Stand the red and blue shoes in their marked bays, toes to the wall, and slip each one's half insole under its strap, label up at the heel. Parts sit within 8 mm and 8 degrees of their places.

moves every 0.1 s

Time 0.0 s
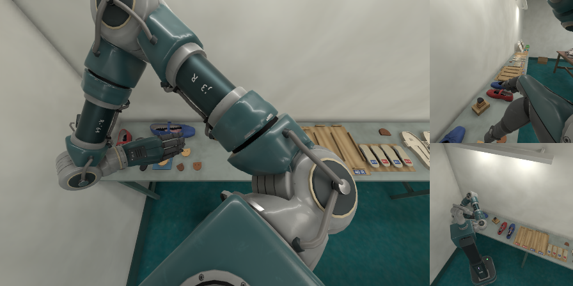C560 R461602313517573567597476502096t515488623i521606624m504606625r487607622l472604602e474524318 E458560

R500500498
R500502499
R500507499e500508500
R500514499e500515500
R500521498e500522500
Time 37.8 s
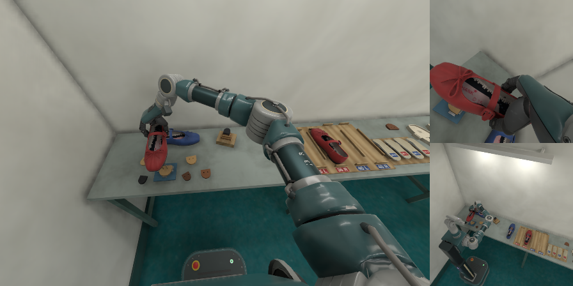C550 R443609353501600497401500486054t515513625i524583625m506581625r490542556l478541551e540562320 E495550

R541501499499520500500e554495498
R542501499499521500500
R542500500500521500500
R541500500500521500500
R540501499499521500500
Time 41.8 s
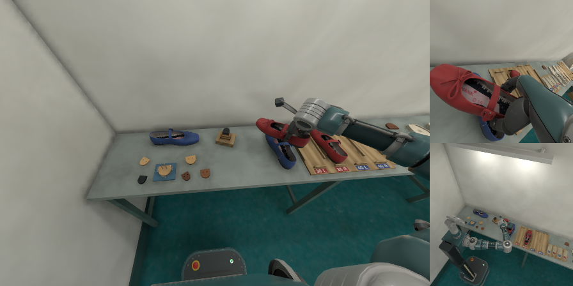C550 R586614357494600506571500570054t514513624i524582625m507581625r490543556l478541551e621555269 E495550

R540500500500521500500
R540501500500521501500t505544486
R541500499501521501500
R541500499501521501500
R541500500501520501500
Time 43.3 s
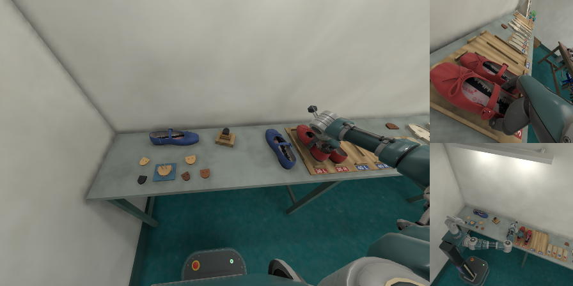C550 R626637358497599510600502509054t516513624i523583625m506581625r490543556l478541551e619561272 E495550

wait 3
R498498499
hold
hold
R498498499
hold
Rt503543486
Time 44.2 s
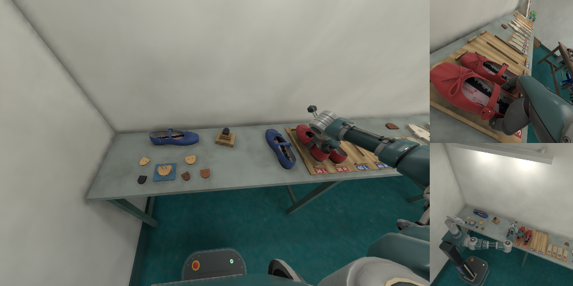C550 R625637358497599510600502509054t516513624i523583625m506581625r490543556l478541551e619561273 E495550

R499501498499501499500
R500505497498504498500
R500509497497505497500
R500512497498504498500
R499514498499502499500
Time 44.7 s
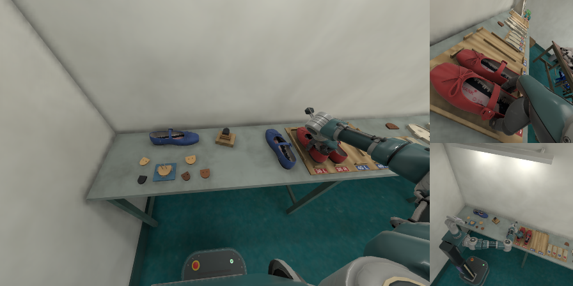C550 R625640357500600507600499504054t516513624i523583625m506581625r490543556l478541551e617562275 E495550

R499514498
R499510499500501499500
hold
R499500499
hold
hold
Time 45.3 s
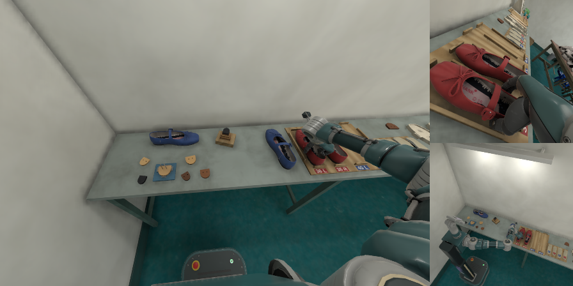C550 R625645357501600507600499503054t516513624i523583625m506581625r490543556l478541551e616564277 E495550

hold
Rt502534492i499482498m500483497
R499498499t500512499i500494500m500494499
R499497499t500499500i500501500m500501500
R499495498t500499500i500501500
R499489493t500499500i500502500m500502500
R500481488t500499500i500502500m500502500
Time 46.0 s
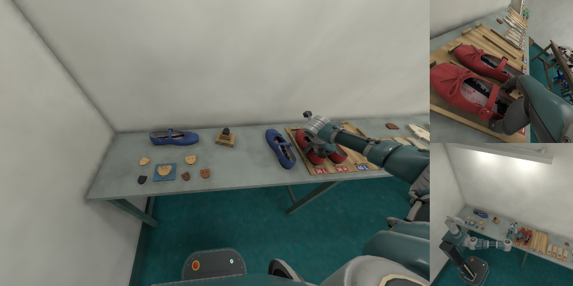C550 R625642355501600507600498503059t516510625i523585626m506584626r490543556l478541551e617564276 E495550

R500472488t500495500i500505500m500505500r500499501l500499501
R500465491t500490500i500510500m500510500r500500503l501498503
R499457495t500488500i500512500m500513500r500498506l500498505
R499453497t500492500m500508500r500499503e505485492
R499458499t500497500i500502500m500502500r500497504l500500502
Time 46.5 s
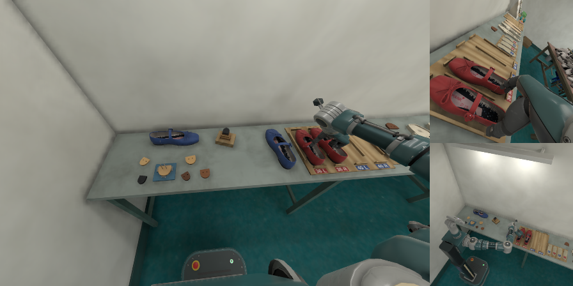C550 R626625353501600507600498503085t516498625i523598626m506597626r490541561l478539555e621558269 E495550

R500470499i500498500m500499499r500498503l500501503
R499485499i500497500r500499503
R499494499r500500502l501500502
Rl501500501
Rr500501502
Rl500499501
B500504500
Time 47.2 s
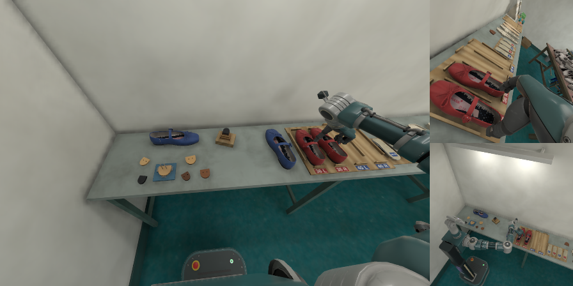C550 R626617353501600507600499503083t515498625i523595626m506596625r490540566l479539559e621556269 E495550

B500514500
B500528500
B501543500
B501555500
B501563500
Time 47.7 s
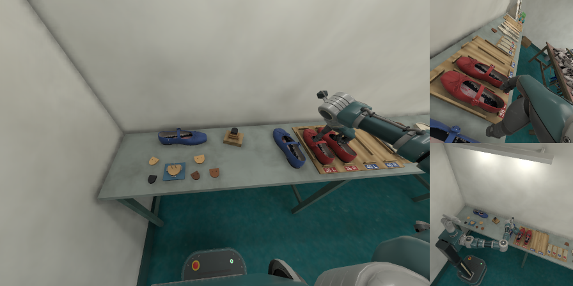C550 R625617353501600507600499503083t515498625i523595626m506596625r490540566l479539559e620556269 E495550

B500567500
B501566500
B501561500
B501551500
B500539500
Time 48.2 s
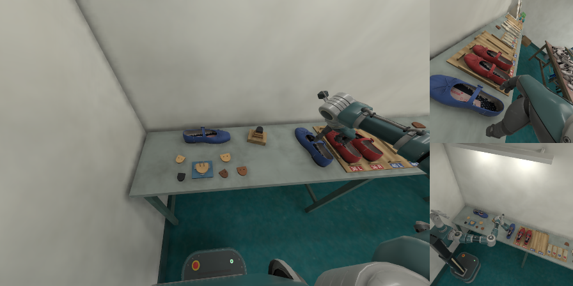C550 R626617353502600507600498503083t515498625i523595626m506596625r490540566l479539559e622556269 E495550

B500525500
hold
hold
hold
hold
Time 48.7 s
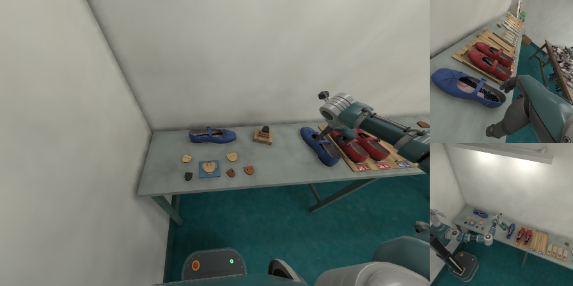C550 R626618353501600507600499503083t515498625i523595626m506596625r490540566l479539559e621556268 E495550

R496497499500499500500
hold
hold
hold
R497499499500499500500
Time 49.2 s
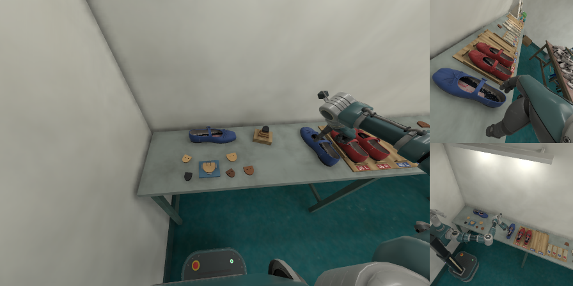C550 R626617353501600507600499504083t515498625i523595626m506596625r490540566l479539559e621556268 E495550

R487499502500496499500
R474499505499492499500
R459500510498487498500
R449500512498483497500
R443501513498481497500
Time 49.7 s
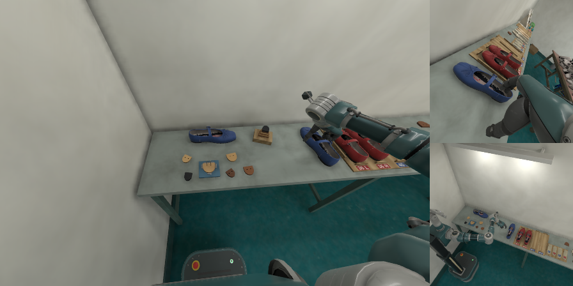C550 R612618356503600505598497520083t515498625i523595626m506596625r490540566l479539559e619557273 E495550

R442501513498481497500e488501523
R442501513497481497500e485501526
R443500514497481497500e484500526
R443500513497481498500e482502526
R443500513498481498500e480501527
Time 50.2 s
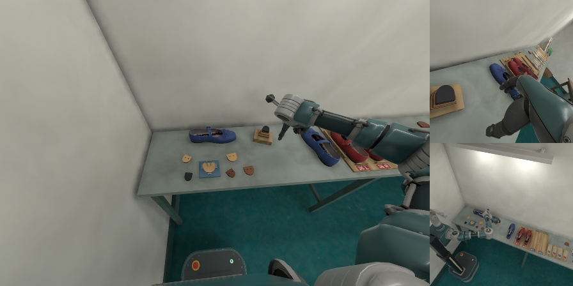C550 R584618363506600501586494551083t515498625i523595626m506596625r490540566l479539559e612558286 E495550

R442500513498481498500
R443500514498481497500
R443500514498481497500
R443501513498481497500e473500526
R443501513497481498500e470498526
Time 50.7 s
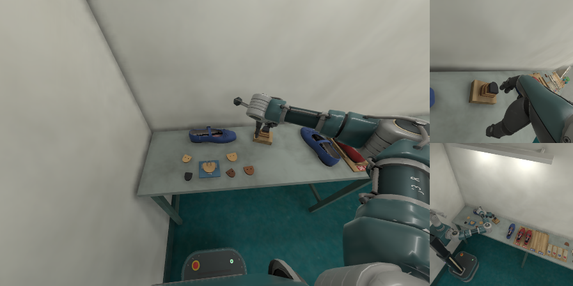C550 R559618370511599500567493574083t515498625i523595626m506596625r490540566l479539559e599558300 E495550

R443500513497481498500
R443500513498481498500
R443501513498481497500
R443500513498481497500e465500520
R442500513498481498500e461499520
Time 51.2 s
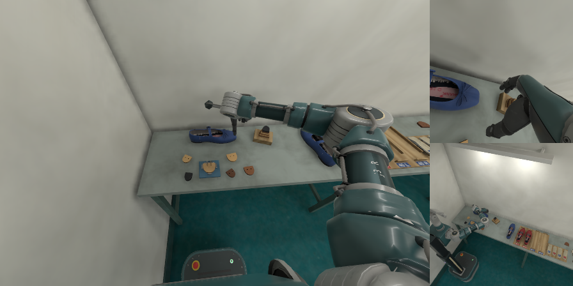C550 R531619376515599499539495592083t515498625i523595626m506596625r490540566l479539559e582558311 E495550

R442500513498481498500e462498517
R443500513498481498500
R443500513498481497500
R444501512499482498500
R447509511499483498500e459506508
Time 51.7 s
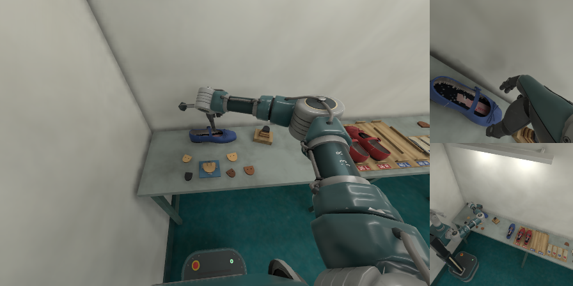C550 R500620384520598501504499600083t515498625i523595626m506596625r490540566l479539559e562558318 E495550

R455516510499485498500e463508505
R472522506499490499500e473512503
R489522502e489512500
R500515499
hold
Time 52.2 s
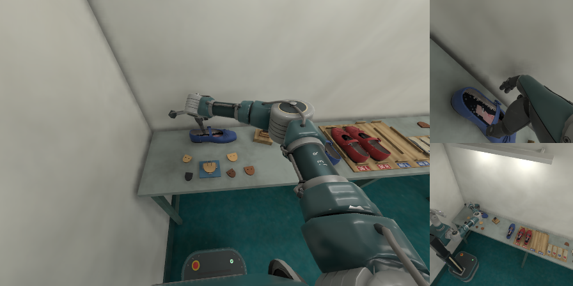C550 R488629387522598502489501599083t515498625i523595626m506596625r490540566l479539559e551562320 E495550

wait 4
R500500499
hold
hold
hold
R500512498500501500500
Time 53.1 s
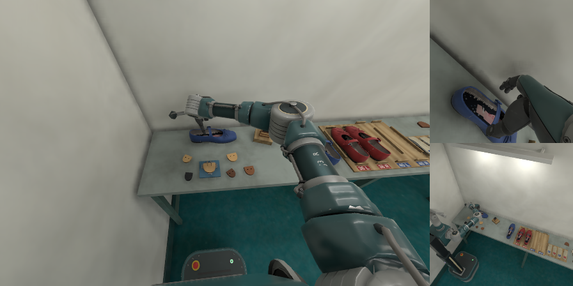C550 R488629387521598502490500599083t515498625i523595626m506596625r490540566l479539559e551563320 E495550

R500525498
R501536497500502500500
R501537497
R500533497
R499525498
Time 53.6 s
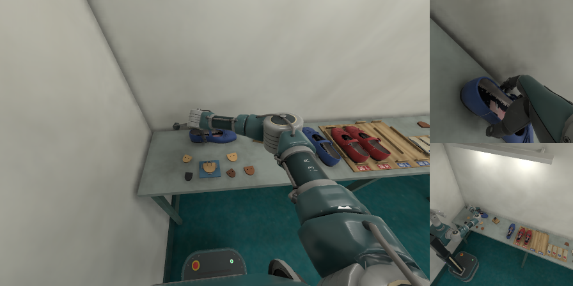C550 R489646386521598502492500600083t515498625i523595626m506596625r490540566l479539559e549572318 E495550

R499512499501501500500
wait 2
R499507497r499499502
hold
R499507497t500504500i500496500m500495500
hold
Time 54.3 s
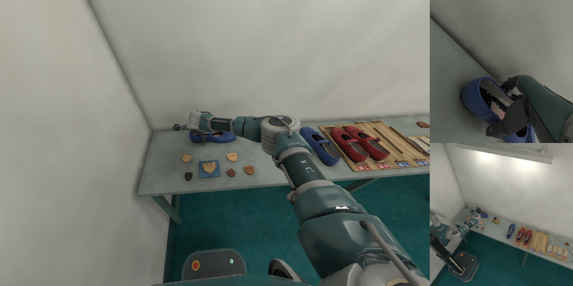C550 R489646387522598503493499600081t516499625i523594626m506594625r490540565l478539559e547573319 E495550

Ri500496500m500495500r500500502
Rt499503500i500496500m500495500
Rt499499500i500496500m500495500
Ri500496500m500495500
Ri501496500m500495500
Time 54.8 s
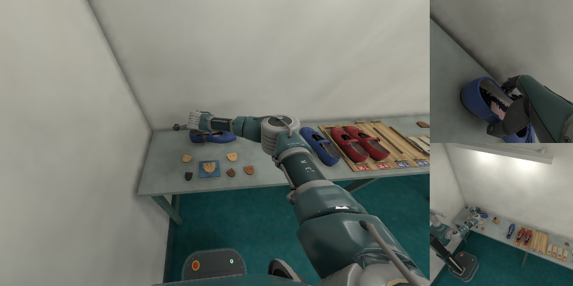C550 R489646388522598503493498600071t515500625i523588626m506586625r490540564l478539559e547573319 E495550

Rt500499500i501496500m500495500
Ri500496500m500495500
Ri500495500m500495500
Rt500499500i500495500m500501500
Ri500495500m500501500r500500502
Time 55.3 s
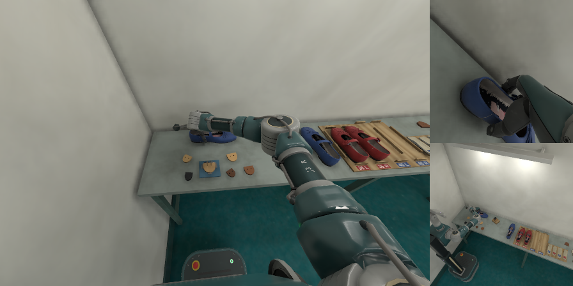C550 R489646388522598503493498600067t515499625i524580626m506582625r490540564l478539559e547573319 E495550

Ri500495500
Rt500504501i500498500m500497500
Rt501518501i499492499m500491499r500501500l500501498
Rt502534498i498484497m499484496r500501498l501500497
Rt503544493i498478495m499479494r500500497l501501497
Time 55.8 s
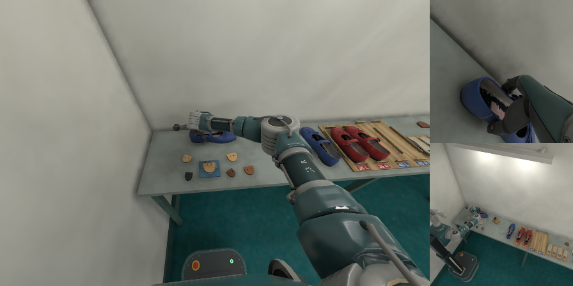C550 R489646388522598503493498600062t515503625i524578625m506580625r490541563l478539558e547573319 E495550

Rr500500497l501501497
Rr500500497
R499506496499500500500l500500498
Rr500501497l500500498
hold
Rt502543493l500501498
Rr500501498l500501498
hold
R500505496
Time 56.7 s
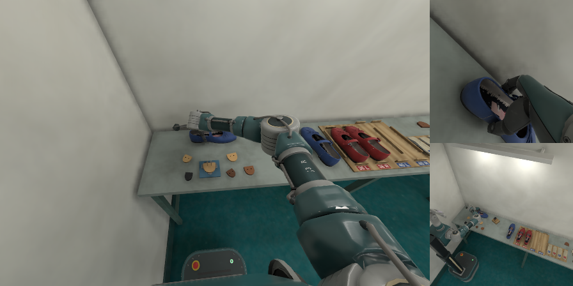C550 R488646387522598502492499600060t515503625i524577625m506580625r490544558l478541551e547573318 E495550

R500499496e500496501
R500490496
R500476497r500499498l500501499
R500462498
R499450498
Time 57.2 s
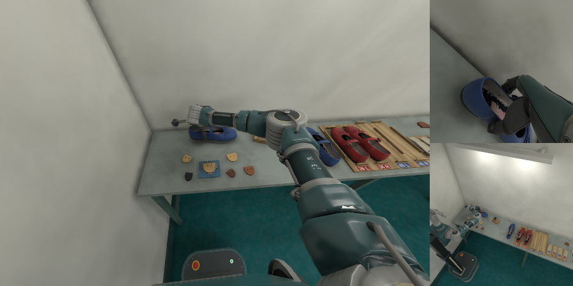C550 R489637386521598502493500600060t515503625i524578625m506580625r490543556l478542550e550569319 E495550

R498444498e505470504
R499442499
R499446499
R499457498
R499469499
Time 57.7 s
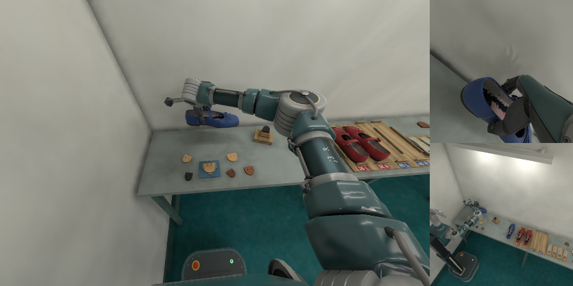C550 R488612386521598502493500600060t515503625i524578625m506580625r490543556l478542550e553555320 E495550

R500483499
hold
hold
hold
hold
hold
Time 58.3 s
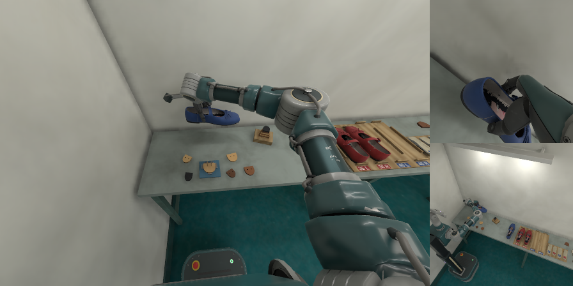C550 R489609386521598502493500600060t515503625i524578625m506580625r490543556l478542550e554554320 E495550

B500498500
B500494500
B500490500
B500485500
B500482500
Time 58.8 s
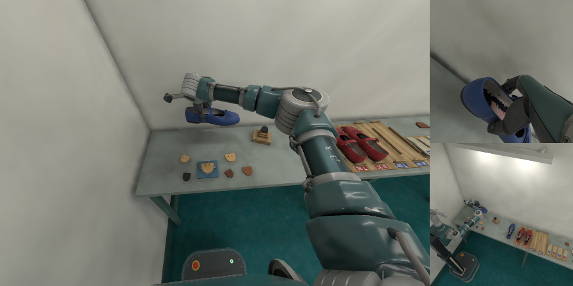C550 R489609386521598502493500600060t515503625i524578625m506580625r490543556l478542550e554554320 E495550

B500477500
B500474500
B500470500
B500466500
B500462500
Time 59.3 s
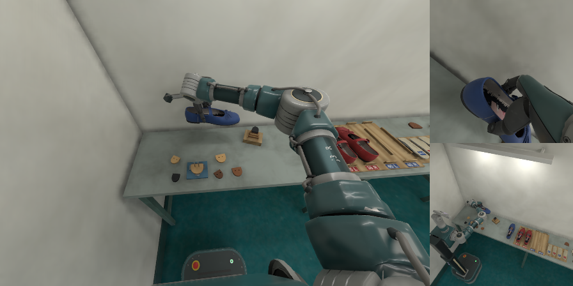C550 R489609386521598502493500600060t515503625i524578625m506580625r490543556l478542550e554554320 E495550

B500459500
B500456500
B500453500
B500450500
B500447500
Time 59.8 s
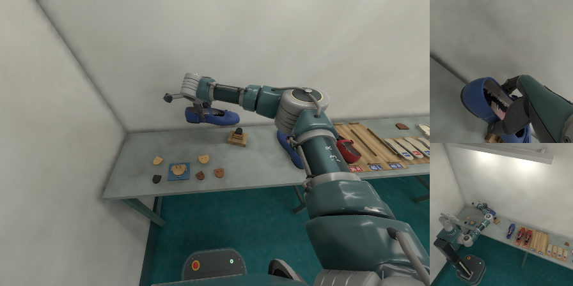C550 R489609386521598502493500600060t515503625i524578625m506580625r490543556l478542550e554554320 E495550

B500444500
B500442500
B500440499
B499439499
B499437500
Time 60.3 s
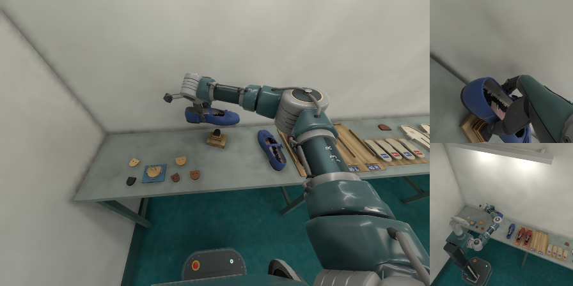C550 R489609386521598502493500600060t515503625i524578625m506580625r490543556l478542550e557554320 E495550

B500436500
B500435500
B500434500
B500433500
B500433500
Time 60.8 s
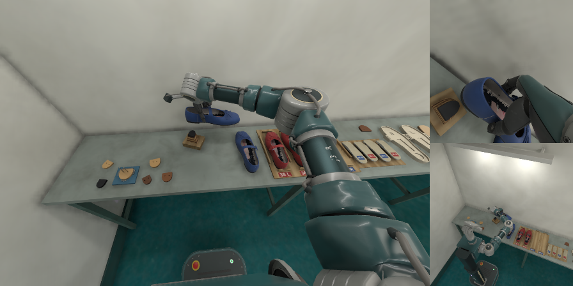C550 R489609386521598502493500600060t515503625i524578625m506580625r490543556l478542550e554554320 E495550

B500433500
B500434500
B500434500
B500436500
B500436500
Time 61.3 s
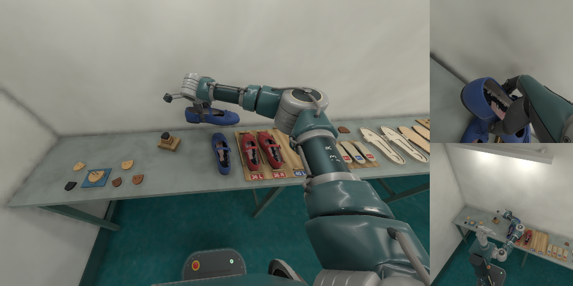C550 R489609386521598502493500600060t515503625i524578625m506580625r490543556l478542550e554554320 E495550

B500438500
B500439500
B500442500
B500443500
B500446500
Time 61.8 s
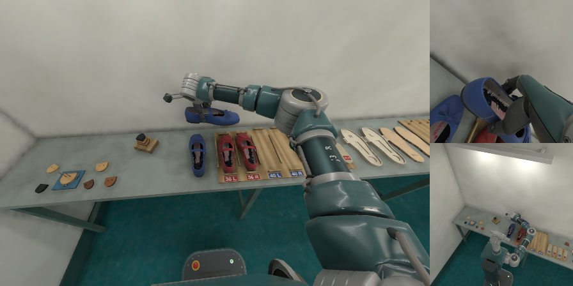C550 R489609386521598502493500600060t515503625i524578625m506580625r490543556l478542550e553554320 E495550

B500448500
B500452499
B500454499
B500458500
B500461501
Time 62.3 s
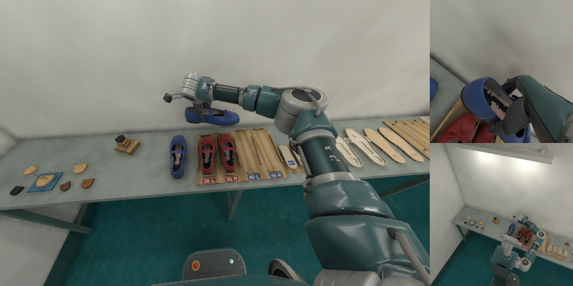C550 R489609386521598502493500600060t515503625i524578625m506580625r490543556l478542550e553554320 E495550

B500464500
B500468500
B499472500
B499476500
B500480500
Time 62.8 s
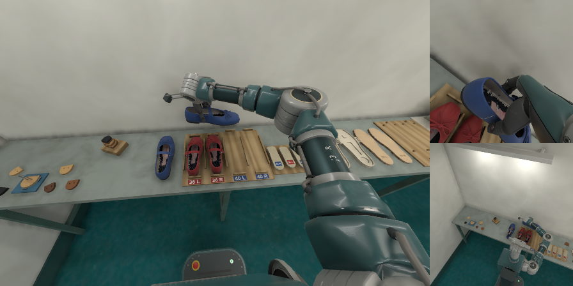C550 R488609386521598502493500600060t515503625i524578625m506580625r490543556l478542550e554554320 E495550

B500484500
B500488500
B500492500
hold
hold
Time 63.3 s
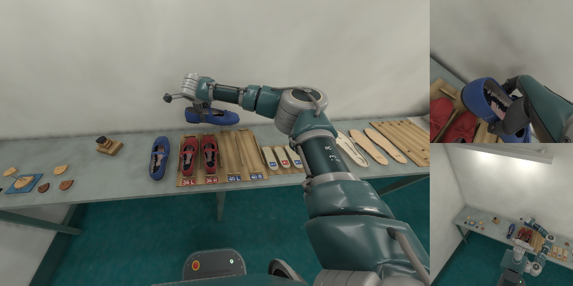C550 R488609386521598502493500600060t515503625i524578625m506580625r490543556l478542550e553554320 E495550

hold
R502499495500496499500
R507500491501491499500
R511500486501486499500
R513501483501483499500
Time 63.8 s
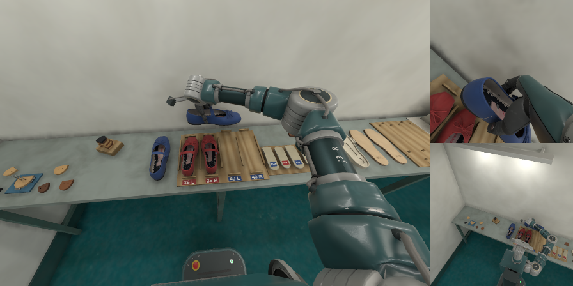C550 R491610383522597505482499598060t515503625i524578625m506580625r490543556l478542550e560554319 E495550

R513501482501481499500
R513501482501480499500
R513501481501480499500
R513501481501481499500e531497488
R513501482501481499500
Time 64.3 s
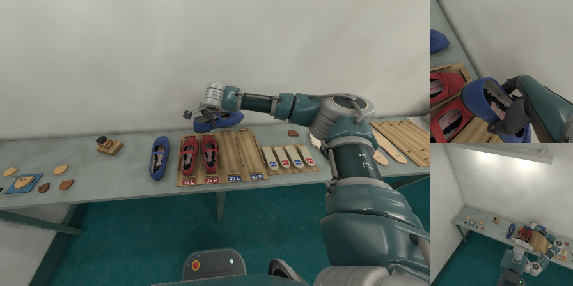C550 R497611376520597513453498588060t515503625i524578625m506580625r490543556l478542550e577554314 E495550

R513500482501481499500
R514502482501480499500
R514502482501480499500
R514501482501481499500
R513501482501481498500
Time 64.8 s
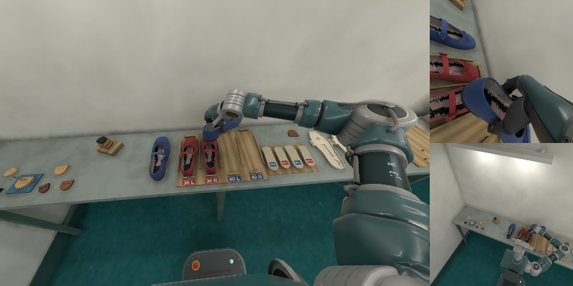C550 R505612367515596522424497565060t515503625i524578625m506580625r490543556l478542550e590555306 E495550

R513501482501481498500
R513501482501480499500
R514501482501480499500
R515501483501480499500
R514501482501481499500
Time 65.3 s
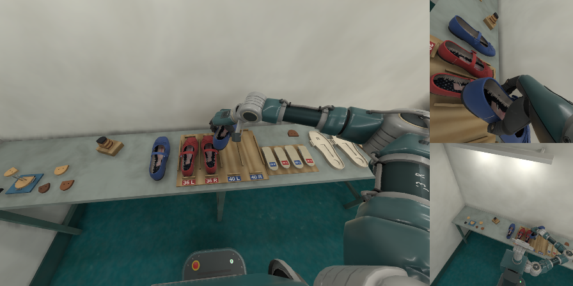C550 R512613359509596527407498536060t515503625i524578625m506580625r490543556l478542550e601554298 E495550

R514502482501481499500
R514504482501480498500e514500486
R514507483501480498500e512502487
R513515484501481499500e509508489
R511526486501484499500e507514491
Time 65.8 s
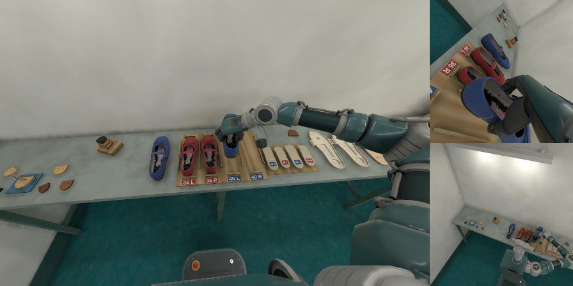C550 R519617351501595530400500503060t515503625i524578625m506580625r490543556l478542550e608555291 E495550

R507537491501489499500e503515496
R503541495
R500536498
R499527499
R499514499
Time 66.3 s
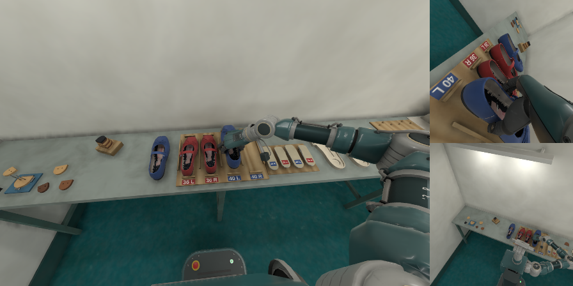C550 R521633349498595530400500494060t515503625i524578625m506580625r490543556l478542550e607562291 E495550

hold
R499499498
R499499498
hold
R500503501501500501500
